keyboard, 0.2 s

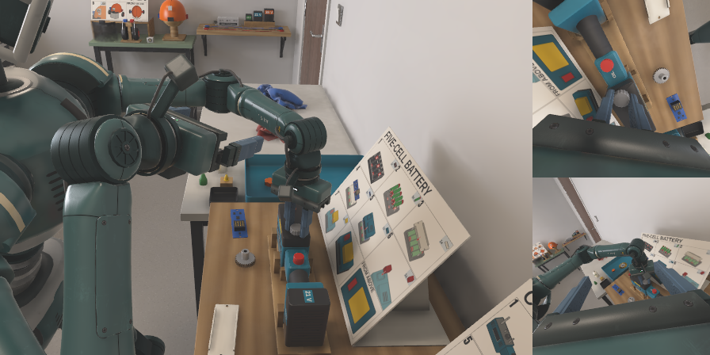R -58 234 518, 43 26 86, 87 12 -48, 110. L 83 523 680, 0 100 0, -79 0 61, 26. Base. Camera 1511, 2 51 86, 100 -4 0

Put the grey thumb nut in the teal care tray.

L> q26 x26
